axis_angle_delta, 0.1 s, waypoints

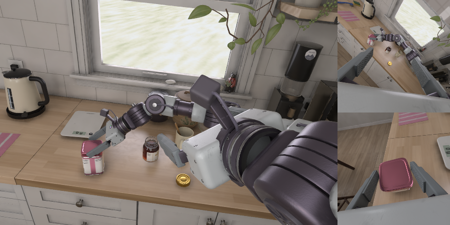R 736 -454 116, 76 23 -60, 28 -96 0, 82. L 400 -110 497, 34 -85 -41, -83 -48 30, 104. Camera 435 208 712, 3 -85 -52, -99 -9 9

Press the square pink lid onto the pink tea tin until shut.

right position: -0.1 -0.1 -0.2; rotation: -0.90 -0.44 0.03 0.5; gripper: 10.0
left position: -0.1 0.0 0.0; rotation: -0.58 -0.81 0.08 0.1
